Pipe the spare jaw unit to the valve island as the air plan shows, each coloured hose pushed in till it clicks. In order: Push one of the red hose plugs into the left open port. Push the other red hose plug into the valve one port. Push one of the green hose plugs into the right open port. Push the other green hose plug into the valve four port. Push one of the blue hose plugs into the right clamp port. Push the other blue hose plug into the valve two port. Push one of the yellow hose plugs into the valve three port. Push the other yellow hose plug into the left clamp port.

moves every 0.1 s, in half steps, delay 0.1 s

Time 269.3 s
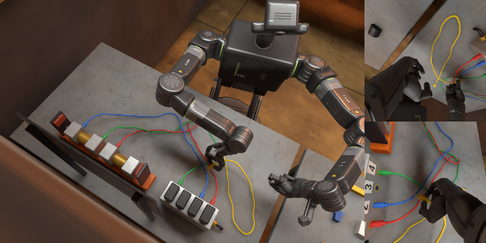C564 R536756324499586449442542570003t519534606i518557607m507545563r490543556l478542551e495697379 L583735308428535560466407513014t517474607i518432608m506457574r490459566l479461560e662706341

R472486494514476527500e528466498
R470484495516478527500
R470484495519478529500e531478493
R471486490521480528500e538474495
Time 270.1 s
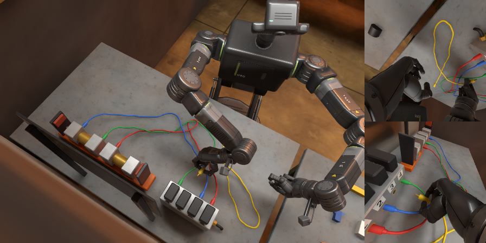C564 R524757318481592467418504557003t519534606i518557607m507545563r490543556l478542551e506692376 L583736308428535560466407513014t517474607i518432608m506457574r490459566l479461560e662707341

R476524466
R485510481t499513493i503487492
R492502494t499516491i503485491
R498498500t499512494i502488494m500500499
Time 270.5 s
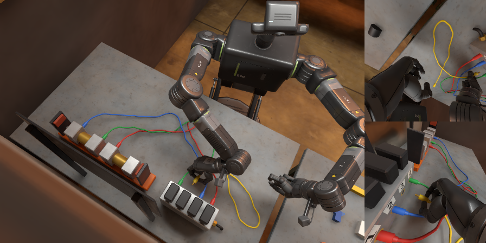C564 R520761313481592467418503556002t518534606i518557607m507545563r490543556l478542551e507695375 L583735308428535560466407513014t517474607i518432608m506457574r490459566l479461560e663707341

Rt500511494i502489494
hold
Rt501511495
hold
hold
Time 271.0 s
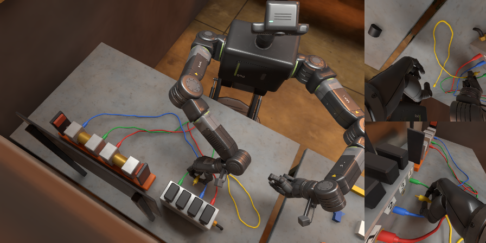C564 R520761313481592467418503556002t517534606i518558607m507545562r490543556l478542551e507695375 L583736308428535560466407513014t517474607i518432608m506457574r490459566l479461560e663707341

R489498488502496498500
R482500475502494498500
R479500472
R483500477500498500500t501512493i503488493m500500501
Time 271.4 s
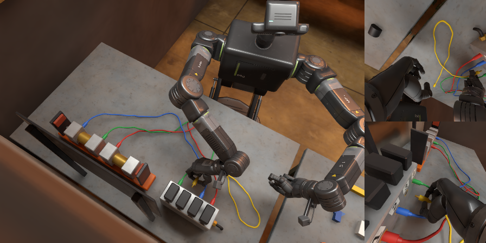C564 R518761309483593467416504555002t517534606i518557607m507545562r490543556l478542551e508697374 L583736308428535560466407513014t517474607i518432608m506457574r490459566l479461560e663707341

R486498483t500511494i502489494
R489498486
R491496488
R491498490
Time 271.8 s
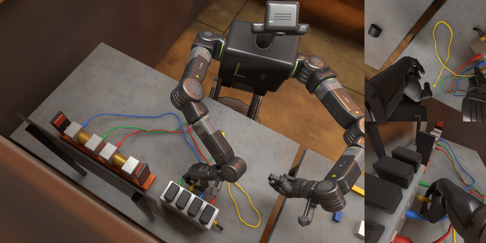C564 R516761305483593467416504554002t517534606i518558607m507545563r490543556l478542551e509698373 L583736308428535560466407513014t517474607i518432608m506457574r490459566l479461560e663707341

Rt502512494i502488493
Rt503514492i503486491
Rt504516491i504484490
Rt504519489i504482488
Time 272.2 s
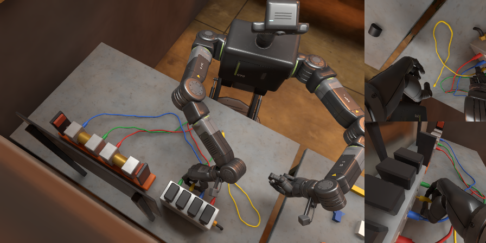C564 R515761305483593467416504554002t515534606i519558607m507545563r490543556l478542551e510698373 L583735308428535560466407513014t517474607i518432608m506457574r490459566l479461560e662707341

R495498495t505520488i505480487
R498498500t505522486i505478485
R505498513
R508498517
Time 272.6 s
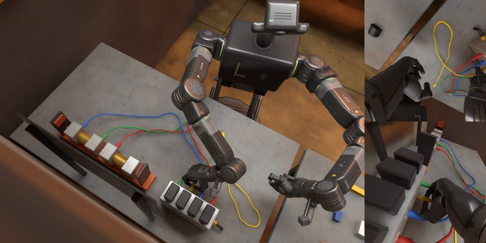C564 R516761305483593467416504554001t516535605i519557607m507545563r490543556l478542551e509698373 L583736308428535560466407513014t517474607i518432608m506457574r490459566l479461560e662707340

Rt504521487i505480486
R502496510t503517491i504483490m500500499r500501499l500500499
R499496506t502513494i502487493m500501498r500501498
Rt502510495i502489495r500501499
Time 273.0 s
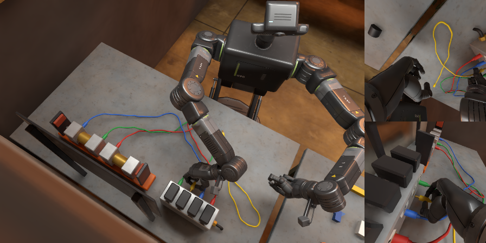C564 R517761307483593467416504554002t517535606i519557607m507545562r490543555l478542550e508697374 L583735308428535560466407513014t517474607i518432608m506457574r490459566l479461560e663707341

hold
Rm500499501
hold
hold
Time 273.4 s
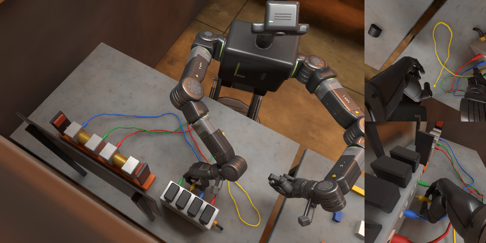C564 R517761307483593467416504554003t517534606i518558608m507546562r490544555l478542550e508697374 L583736308428535560466407513014t517474607i518432608m506457574r490459566l479461560e663707341

R500498502500510500500
R500498502500518500500
R500498502502522500500
R500498502502518500500
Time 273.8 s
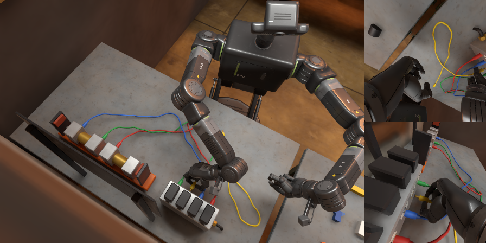C564 R517761307480593469421504561002t517534606i518557608m507545562r490544555l478542550e512699373 L583736308428535560466407513014t517474607i518432608m506457574r490459566l479461560e663707341

R499498504500512500500
R499498504498506500500
hold
hold
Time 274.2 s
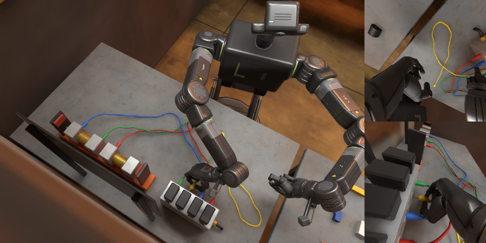C564 R517761307478593470426503567002t517534606i518557608m507545562r490544555l478542550e513700372 L583736308428535560466407513014t517474607i518432608m506457574r490459566l479461560e663707341

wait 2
R500496498500498500500
R501494494500494500500
R498494490
R493496489
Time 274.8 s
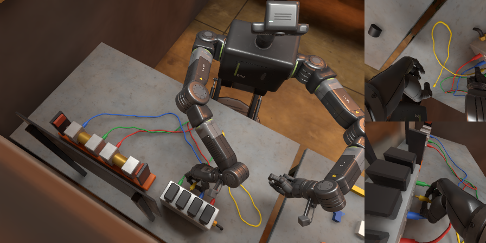C564 R517761306478593470424503565002t517534606i518558608m507545562r490544555l478542550e514700372 L583735308428535560466407513014t517474607i518432608m506457574r490459566l479461560e663707341

R491498490e507520494
R491500490t502512493i503488492r500499501l501500501e505522495
R492500492t504514492i503485490e503518497
Rt505516491i504483489e505510497
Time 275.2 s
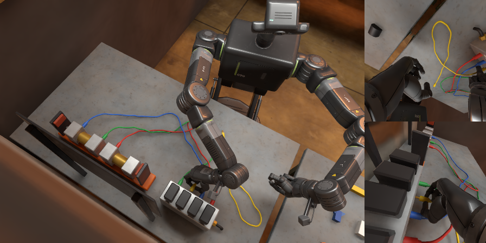C564 R516760304479593470424503565002t515535605i518558608m507545562r490543555l478542550e514703371 L583735308428535560466407513014t517474607i518432608m506457574r490459566l479461560e662706341

Rt505518490i504481487
Rt506520488i505479485
Rt506522487i505478484
R499500504
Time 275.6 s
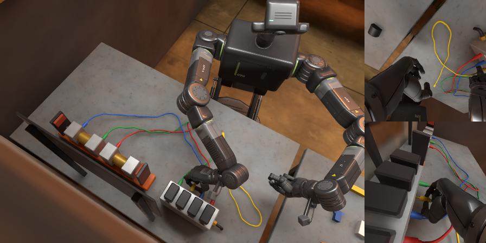C564 R516760304479593470424504565001t514535605i518558607m507545562r490543556l478542551e514703371 L583735308428535560466407513014t517474607i518432608m506457574r490459566l479461560e662707340

R509500521
R518500535
R522498542t505520488i505480486
R516496535t504518490i504482490m500500499r500501499l500500499
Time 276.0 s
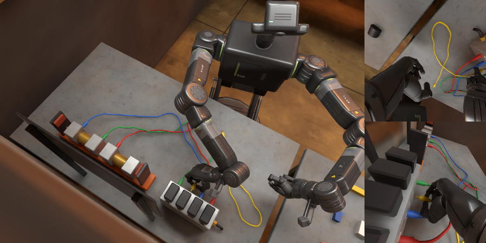C564 R519761308478593470424504565001t516535605i519557607m507545562r490543556l478542551e511701372 L583736307428535560466407513014t517474607i518432608m506457574r490459566l479461560e662707341

R509496521t503514493i503486493m500501499r500501498
R504498509t502511495i502488495r500501499
Ri502488494
Rm500499501
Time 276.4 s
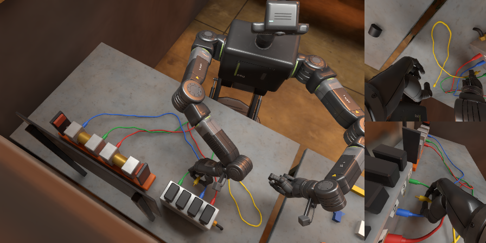C564 R521761311478593470424503565002t516534606i518558608m507546561r490544555l478542550e510700373 L583735308428535560466407513014t517474607i518432608m506457574r490459566l479461560e663706341

hold
hold
hold
R490498494500498500500
R482498484498496500500
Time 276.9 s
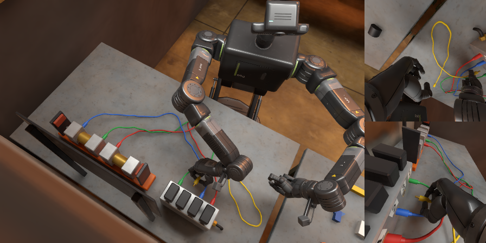C564 R521761311478593470424503565002t516534606i518558608m507545562r490544555l478542550e510700373 L583735308428535560466407513014t517474607i518432608m506457574r490459566l479461560e663706341

R479498480498494500500
R481498482
R490498490
R495498495498498500500
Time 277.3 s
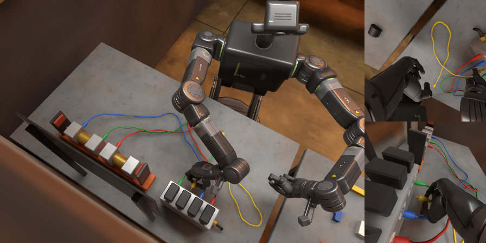C564 R517761307479593469422503563002t516534606i518558608m507545562r490544555l478542550e510701372 L583736308428535560466407513014t517474607i518432608m506457574r490459566l479461560e663706341

hold
hold
hold
hold
hold
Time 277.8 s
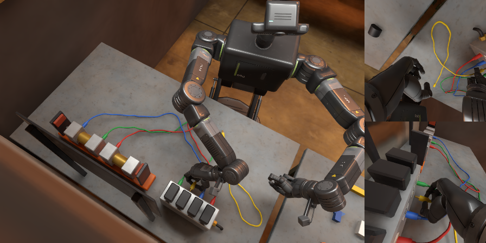C564 R517761307479592468422504562002t516534606i518558608m507545562r490544555l478542550e510701373 L583736308428535560466407513014t517474607i518432608m506457574r490459566l479461560e663706341

R494498499502498500500
R490498494502496500500
R489498488502496500500
R489498488
R492498494
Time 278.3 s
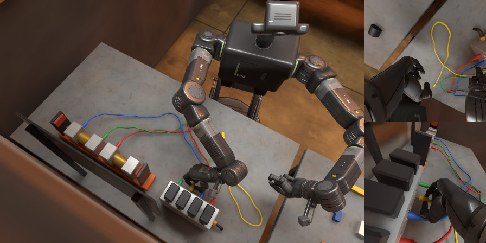C564 R515761305480593469420503560002t516534606i518558608m507545562r490544555l478542550e511702372 L583736308428535560466407513014t517474607i518432608m506457574r490459566l479461560e663706341

Rt503513493i503487492r500499501l501500501
Rt503515492i503484491
Rt504518490i504482489
Rt504520488i504481487
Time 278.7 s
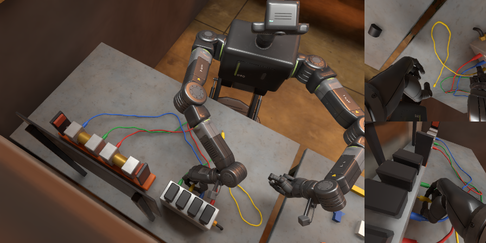C564 R515761304480593469420503560002t516535606i519558608m507545562r490543556l478542551e511702372 L583735308428535560466407513014t517474607i518432608m506457574r490459566l479461560e662707341

R495498497t505523486i505478484
R492496492t505524485i505477483
R489496488502500498500
R489496486
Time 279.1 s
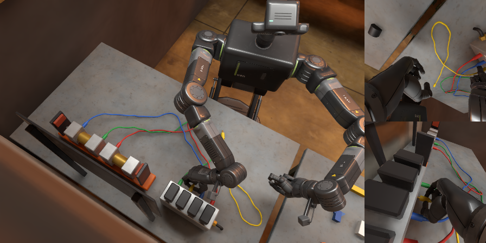C564 R514761303481593470420503560001t515535605i519558608m507545562r490543556l478542551e512703372 L583735308428535560466407513014t517474607i518432608m506457574r490459566l479461560e662707341

R489496486502502500500
R488498484
R488498484500502500500
R488498484500502498500e511518493
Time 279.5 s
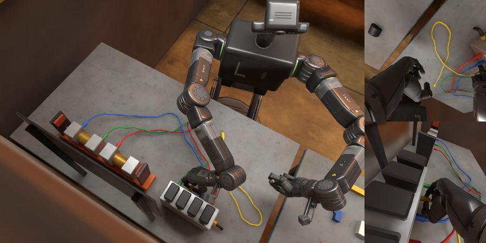C564 R514761302481594471421503561001t514536605i518558608m507545562r490543556l478542551e515704371 L583735308428535560466407513014t517474607i518432608m506457574r490459566l479461560e662707340

R491498486500504500500e513522495
R493496489498506500500e513520495
R493498489498506500500
hold
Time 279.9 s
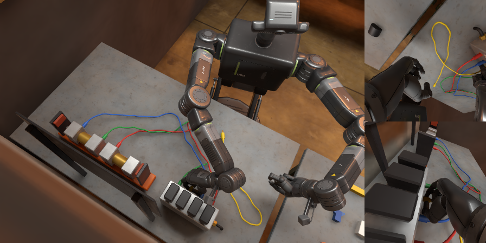C564 R514761302480594472424503564000t513536605i518558608m507545562r490543556l478542551e516707370 L583735308428535560466407513014t517474607i518432608m506457574r490459566l479461560e662706341

hold
R495498497498496500500
R499498506497494503500
R502498510497492503500
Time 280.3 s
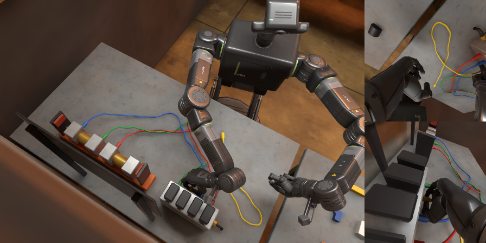C564 R514761302480593470422503563000t514536605i519558608m507545562r490543556l478542551e513706371 L583736308428535560466407513014t517474607i518432608m506457574r490459566l479461560e662706341

R503498512
R503496512500496500500
R502496510
hold
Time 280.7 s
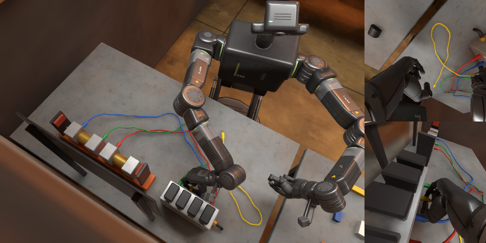C564 R514761302480593469421503561001t516536606i519558608m507545562r490543556l478542551e511705371 L583736307428535560466407513014t517474607i518432608m506457574r490459566l479461560e663706341

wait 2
Rt502513493i502487493
Rt500501500i500499500
Rt500499500i500501500
Rt500499499
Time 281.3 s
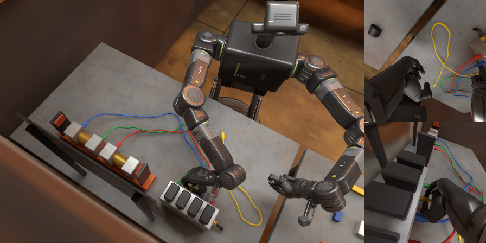C564 R514761303480593469421503561003t516534607i519559609m507545562r490543556l478542551e511705372 L583735308428535560466407513014t517474607i518432608m506457574r490459566l479461560e663706341

Rt500498499i500501499
Rt499498499i500502499
Rt499494500i499506499m500499504r500500503l500498503
Rt499493501m500498507r500499504l500499503
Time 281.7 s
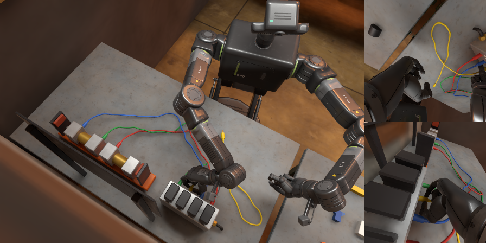C564 R514761303480593469421503561005t517533606i519561608m507545562r490543556l478542551e511705372 L583735308428535560466407513014t517474607i518432608m506457574r490459566l479461560e663706341

Rt500492501m500498508r500497505l501498506
Ri499503500m500500506r500498505l500499504
R503488503t500492502i499504501m500501505r500500504l500500503
R508468508r500501503l500500502
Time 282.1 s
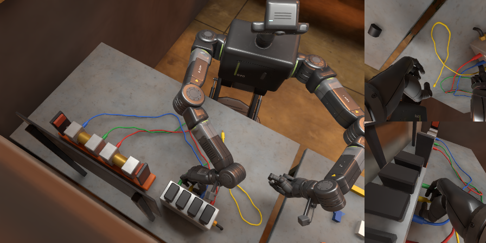C564 R514760304480593469421503561008t517531605i518563607m507543571r490540562l478540557e510704372 L583735308428535560466407513014t517474607i518432608m506457574r490459566l479461560e662706341

R517446521t499489501i498506501r500500502e498464509
R524432542t499496500i499502500m500500501r500500502e494436518
R526434551t500502500i500501500l500500501e499420523
R524448550t500505500r500499501e507430521
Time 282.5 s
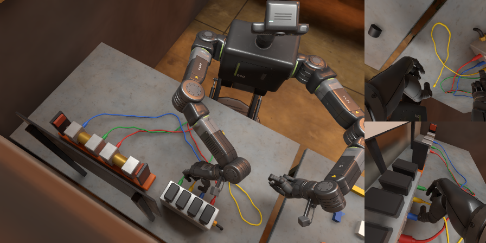C564 R518750308480593469420503560020t517521607i517569608m507544574r490541565l478540558e509693375 L583736307428534560466407513014t517474607i518432608m506457574r490459566l479461560e663706341

R522462544499502494500i500499500r500499501e497448521
R520474541493504487500l501499501
R520480545489506478500
R527482553485508471500
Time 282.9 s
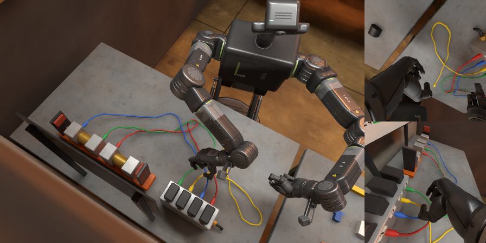C564 R523743317484593466422510562015t517526607i517568608m507544574r490540566l479539559e505684380 L583736308428534560466407513014t517474607i518432608m506457574r490459566l479461560e662706341

R530478559484512467500
R530478561488516466500e443498529
R529480557491520467500e448508524
R528484551495524468500e458506522
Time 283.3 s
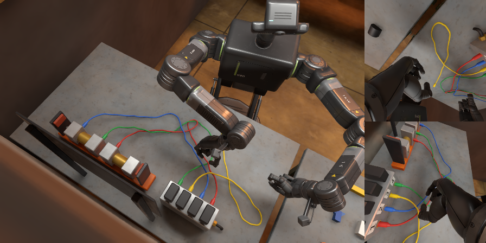C564 R530739328501590457432533566015t517526607i517568608m507544574r490540566l479539560e493682387 L583736308428535560466407513014t517474607i518432608m506457574r490459566l479461560e662706341

R527484547497528470500
R527486545500530471500
R524488544500530473500
R524490542502530475500
